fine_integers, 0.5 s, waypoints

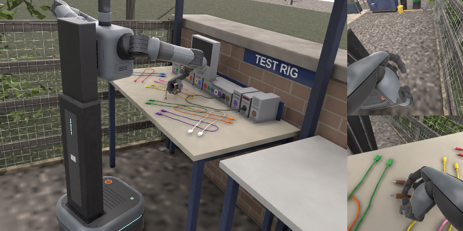R 478 -120 871, -31 -36 -88, -39 89 -23, 0, tips 17 33 108, 25 55 109, 6 44 66, -13 41 58. L 280 440 989, 5 47 -88, 97 19 15, 19, tips 17 -22 108, 26 -70 109, 6 -44 75, -13 -40 67. Base. Camera -948 -1327 1568, 70 59 -41, 67 -74 7
47767,-12007,87086,4921,-26764,4305,0,1652,3301,10759,2461,5454,10902,560,4414,6604,-1338,4137,5839,27970,43953,98906,-17453,-22079,-5941,1855,1745,-2197,10781,2612,-7042,10871,560,-4362,7469,-1307,-3988,6701,0,0,0

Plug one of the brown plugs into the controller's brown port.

47793,-12450,89257,5648,-26711,4423,6,1775,3821,10551,2461,4904,10602,560,4510,6430,-1339,4238,5735,27951,43951,98906,-17453,-22080,-5943,1868,1758,-2201,10783,2656,-7043,10867,560,-4333,7482,-1328,-3986,6712,0,0,-3
